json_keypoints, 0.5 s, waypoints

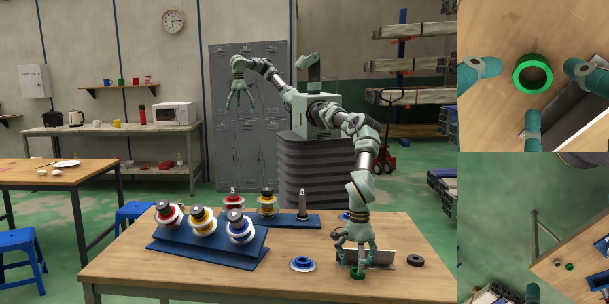R 373 -256 463, 0 0 -100, 0 100 0, 142, tips 0 -82 147, 71 41 147, -71 41 147. L 136 794 44, 0 0 -100, 73 -68 0, 66, tips 0 41 146, 36 -20 147, -36 -20 146. Base. Camera 595 1781 647, -7 -97 -21, -100 8 -5
{"right": {"points": [373.0, -255.9, 582.5, 372.8, -336.9, 462.5, 373.2, -174.8, 462.5], "thumb": [0.0, -81.8, 146.7], "index": [70.7, 40.8, 146.7], "middle": [-70.7, 40.8, 146.7]}, "left": {"points": [135.8, 793.7, 163.8, 167.6, 764.5, 43.9, 104.6, 822.9, 43.7], "thumb": [0.0, 41.0, 146.4], "index": [35.5, -20.0, 146.8], "middle": [-35.7, -20.4, 146.4]}, "base": [0.0, 0.0, 0.000]}

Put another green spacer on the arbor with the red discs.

{"right": {"points": [373.0, -256.1, 582.5, 372.6, -337.1, 462.5, 372.9, -175.0, 462.6]}, "left": {"points": [133.5, 793.0, 139.3, 159.2, 769.5, 19.3, 108.5, 816.5, 19.2], "thumb": [0.0, 29.0, 146.4], "index": [24.5, -14.0, 146.8], "middle": [-25.8, -14.4, 146.4]}, "base": [-0.1, 0.1, 0.000]}
